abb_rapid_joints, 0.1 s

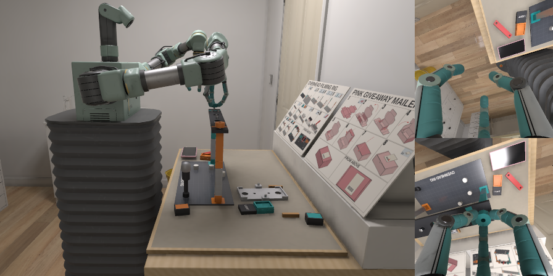R joints 99 0 -72 88 -134 139 173, 431 73 286, -1 -1 -100, 71 70 -1, 23, tips 0 -20 146, 17 9 146, -17 9 146. L joints 134 69 -105 118 -113 133 -76, 357 359 322, 0 -1 -100, 20 -98 1, 61, tips 0 19 149, 43 -24 146, -42 -23 147. Torso joints 425. Base. Camera 391 -1153 455, 1 97 -25, 100 -1 1
T_ROB_R: MoveAbsJ [98.8,0.5,-72.1,88.2,-134.1,138.9,172.8], vmax, fine, tool0;
T_ROB_R: g_MoveTo 23.4;
T_ROB_R: Set_thumb [0.0,-20.3,146.3];
T_ROB_R: Set_index [17.1,9.3,146.1];
T_ROB_R: Set_middle [-17.2,8.8,146.2];
T_ROB_L: MoveAbsJ [133.6,68.5,-105.1,117.8,-112.7,132.5,-76.4], vmax, fine, tool0;
T_ROB_L: g_MoveTo 61.3;
T_ROB_L: Set_thumb [0.0,19.3,148.9];
T_ROB_L: Set_index [42.6,-23.8,146.5];
T_ROB_L: Set_middle [-41.9,-23.1,146.8];
Set_torso [424.8];
Set_base [0.0,0.0,0.0];

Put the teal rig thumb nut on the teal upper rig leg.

T_ROB_R: MoveAbsJ [98.2,0.5,-72.3,88.6,-134.5,138.7,173.1], vmax, fine, tool0;
T_ROB_R: g_MoveTo 8.4;
T_ROB_R: Set_thumb [0.0,-9.6,142.0];
T_ROB_R: Set_index [6.0,0.6,140.1];
T_ROB_R: Set_middle [-6.5,0.8,140.5];
T_ROB_L: MoveAbsJ [133.8,68.5,-105.1,117.7,-112.6,132.6,-76.5], vmax, fine, tool0;
T_ROB_L: g_MoveTo 60.7;
T_ROB_L: Set_thumb [0.0,19.3,149.2];
T_ROB_L: Set_index [42.9,-24.2,146.3];
T_ROB_L: Set_middle [-41.7,-22.8,146.7];
Set_torso [424.0];
